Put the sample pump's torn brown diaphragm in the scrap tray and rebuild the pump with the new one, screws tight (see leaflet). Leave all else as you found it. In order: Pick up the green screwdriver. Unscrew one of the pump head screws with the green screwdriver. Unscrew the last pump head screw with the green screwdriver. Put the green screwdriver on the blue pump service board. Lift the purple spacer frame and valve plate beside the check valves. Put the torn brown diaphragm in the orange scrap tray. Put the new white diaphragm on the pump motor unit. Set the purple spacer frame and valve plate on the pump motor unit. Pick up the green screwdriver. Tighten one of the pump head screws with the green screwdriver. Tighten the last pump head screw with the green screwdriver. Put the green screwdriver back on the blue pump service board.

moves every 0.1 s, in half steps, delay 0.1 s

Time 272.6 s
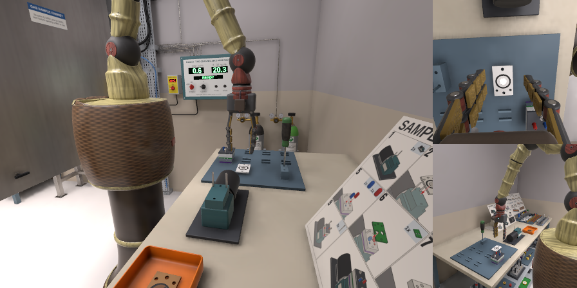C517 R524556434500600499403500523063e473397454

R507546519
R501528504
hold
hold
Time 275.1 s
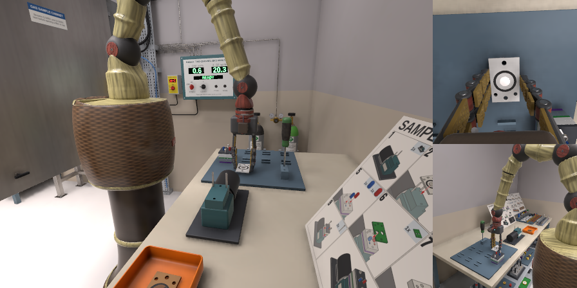C517 R526573439500600500403500522048e483409454

R475430437
R471434415
R470440405502502500500
R467448402
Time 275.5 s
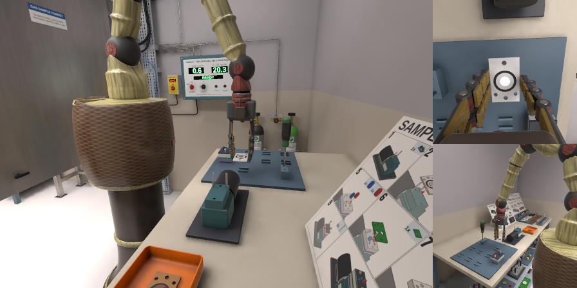C517 R522559427500600500403500522048e474399450

R467454398
R464460396
R464466396
R463470396
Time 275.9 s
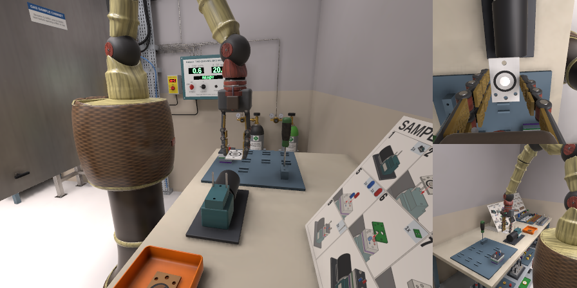C517 R514548402501600501403500523048e463395438

R464472394
R465478400
R468484408
R472492417
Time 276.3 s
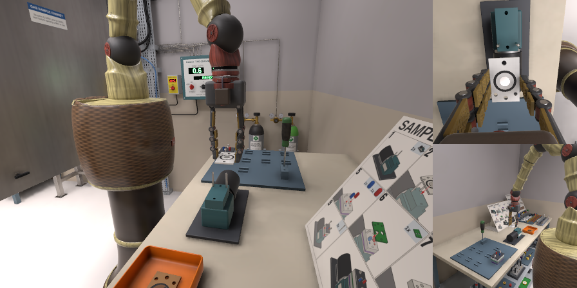C517 R508544383501600501403500523048e459395430

R473500427
R481514452
R491520477
R495514497
